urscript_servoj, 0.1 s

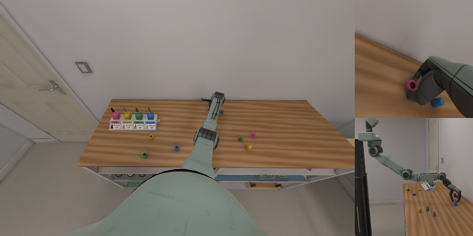R joints 18 49 45 2 -57 -3, 845 -223 19, 0 0 -100, 96 -27 0, 16, tips 19 31 148, 20 80 150, 8 53 83, -13 48 73. Torso joints 663. Base. Head 5 50. Camera 106 6 758, 64 5 -77, 8 -100 0
servoj([0.3171, 0.8549, 0.7931, 0.0386, -1.0028, -0.0553])
rq_move(219)
set_thumb([0.019, 0.031, 0.148])
set_index([0.020, 0.080, 0.150])
set_middle([0.008, 0.053, 0.083])
set_ring([-0.013, 0.048, 0.073])
set_torso([0.663])
set_base([0.000, 0.000, 0.0000])
set_head([0.0805, 0.8789])

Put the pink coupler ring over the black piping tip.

servoj([0.3170, 0.8551, 0.7970, 0.0384, -1.0072, -0.0552])
rq_move(252)
set_thumb([0.020, 0.040, 0.146])
set_index([0.022, 0.071, 0.148])
set_middle([0.008, 0.052, 0.080])
set_ring([-0.013, 0.049, 0.071])
set_base([0.000, 0.000, 0.0001])
set_head([0.0823, 0.8797])
